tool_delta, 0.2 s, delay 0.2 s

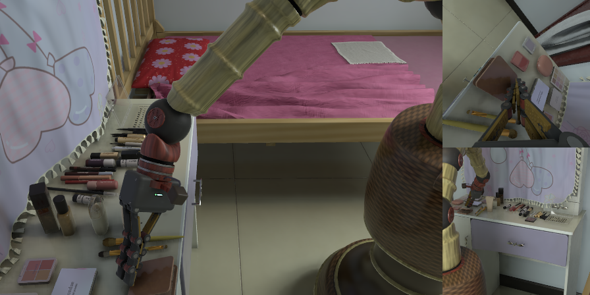R -164 573 402, -25 79 -55, -68 -55 -48, 0. Camera 607, 0 59 80, 100 0 0

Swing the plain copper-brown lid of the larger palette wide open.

R506511482500500500501
